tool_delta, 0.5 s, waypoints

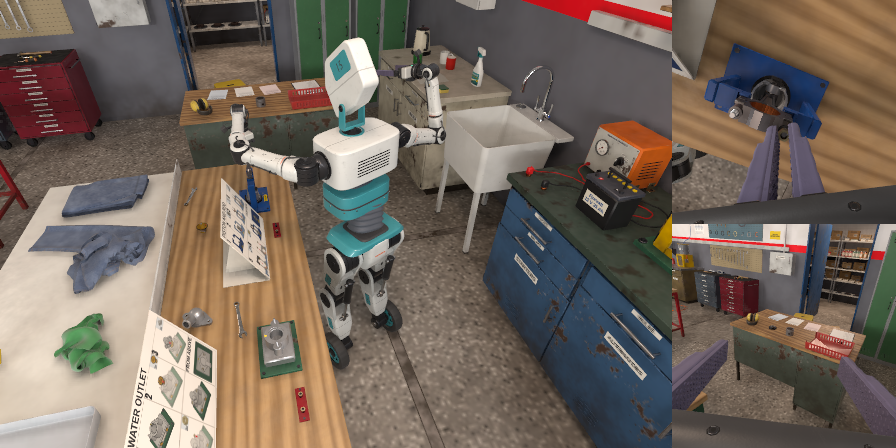R 245 671 2060, -66 19 72, 74 6 66, 128. L -464 1009 1782, 0 100 0, -67 0 74, 12. Base. Camera 1235, -1 62 78, 100 2 0

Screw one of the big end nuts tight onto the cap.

L500500506500500512488 B500500500
